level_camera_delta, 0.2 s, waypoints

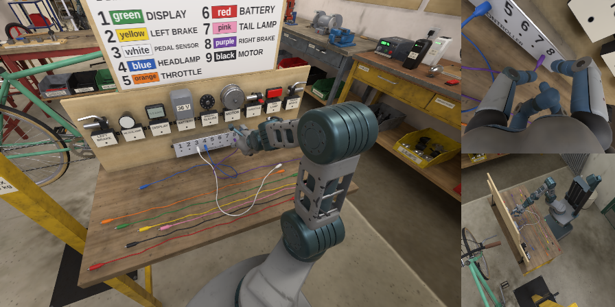R 53 568 664, -20 68 70, 96 0 28, 13, tips 0 -16 158, 45 0 157, 0 16 157, 23 0 98. Base. Head -27 43. Camera 671, 0 69 73, 100 0 0

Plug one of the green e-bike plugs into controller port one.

R520496487492517498501t500500500i499500500m500500500r500500500 B500500500 E501500
